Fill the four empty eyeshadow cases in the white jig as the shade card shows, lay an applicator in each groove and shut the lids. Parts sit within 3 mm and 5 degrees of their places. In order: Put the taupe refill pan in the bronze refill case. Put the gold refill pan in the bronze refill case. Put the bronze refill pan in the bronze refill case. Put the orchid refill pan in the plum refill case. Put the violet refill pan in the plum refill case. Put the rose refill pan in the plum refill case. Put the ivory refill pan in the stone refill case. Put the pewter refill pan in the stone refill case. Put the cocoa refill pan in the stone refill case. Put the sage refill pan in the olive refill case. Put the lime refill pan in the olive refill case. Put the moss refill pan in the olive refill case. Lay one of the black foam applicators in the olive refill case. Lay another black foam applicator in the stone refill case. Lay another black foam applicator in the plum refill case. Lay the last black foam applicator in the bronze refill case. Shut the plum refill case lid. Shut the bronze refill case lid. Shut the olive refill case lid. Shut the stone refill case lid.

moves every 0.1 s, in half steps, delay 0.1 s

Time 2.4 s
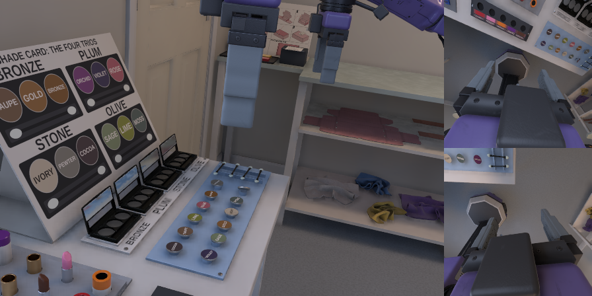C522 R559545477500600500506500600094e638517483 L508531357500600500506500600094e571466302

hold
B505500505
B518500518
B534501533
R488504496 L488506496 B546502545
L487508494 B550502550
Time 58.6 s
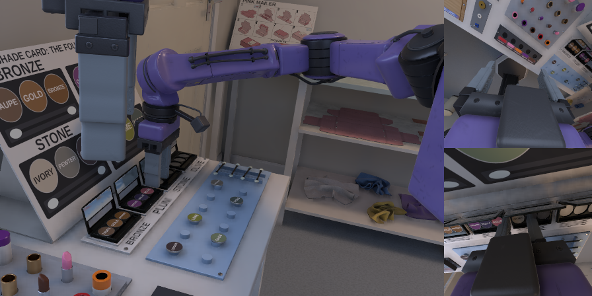C522 R478600448500600500527500596036e557533474 L481532332500600500488500599094e553466290

R565460508500514500500
R603464511500518500500
R632480516500522500500
R638498516500522500500e612400516
R615512513499520498500
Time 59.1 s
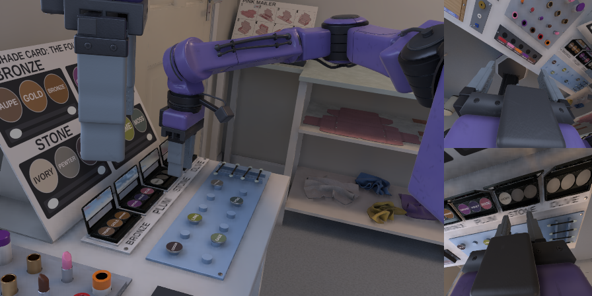C522 R492593450499600501535500594036e569522479 L481532332500600500488500599094e553466290

R583520509499516498500
R545516504
R522510501
R509504500
hold
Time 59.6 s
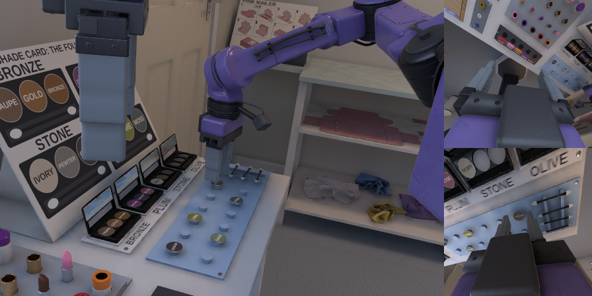C522 R508596451499600501545500589036e581511479 L481532332500600500487500599094e553466290

hold
hold
R500512500
R500522500
R500524500
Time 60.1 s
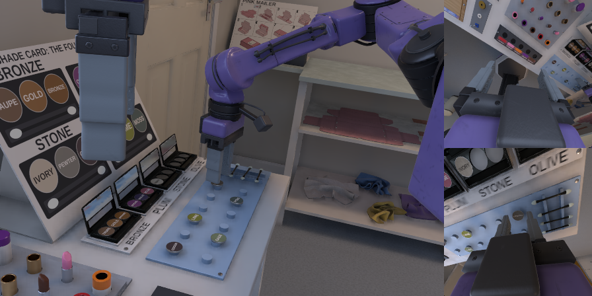C522 R508597451500600500545500589036e582511479 L481531332500600500488500599094e553466290

R501518502
hold
hold
hold
R499500498500500500487
hold
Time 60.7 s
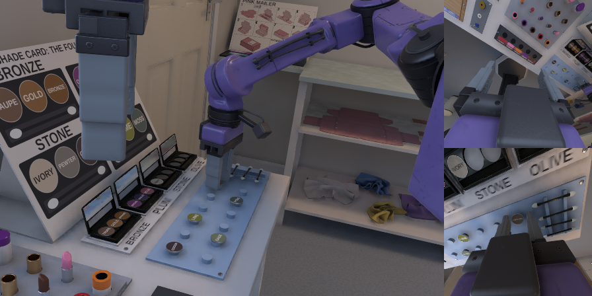C522 R509600451500600500545500589036e581512479 L481531332500600500488500599094e553466290

hold
hold
R500500500500500500497
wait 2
R490482502
R475466502500496500500
R439458505500490500500
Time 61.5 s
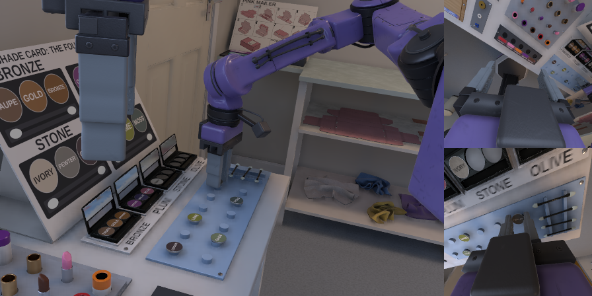C522 R508599452500600500545500589025e580512479 L481532332500600500488500599094e553466290

R405464507500484500500
R376480511500480500500
R370496512500478500500
R393510510500480500500
R426518506500484500500
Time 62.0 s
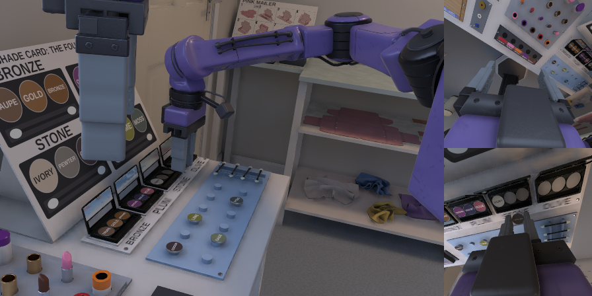C522 R487594454500600500534500594025e568523478 L481532332500600500488500599094e553466290

R460516503501490502500
R481510502503494501500
hold
hold
hold
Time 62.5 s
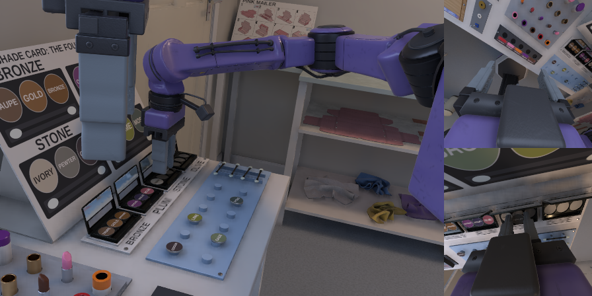C522 R480596454500600500528500596025e560530476 L481531332500600500488500599094e553466290

hold
R502508499500502500500
R504516500500504500500
R502520499
R502518499
R500512500
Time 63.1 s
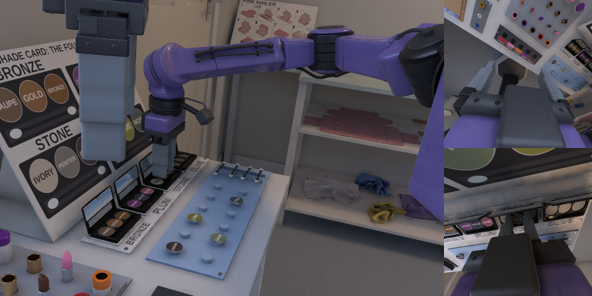C522 R480598454500600501529499596025e560530476 L481532332500600500488500599094e553466290

hold
hold
hold
R500500500500500500507
hold
hold
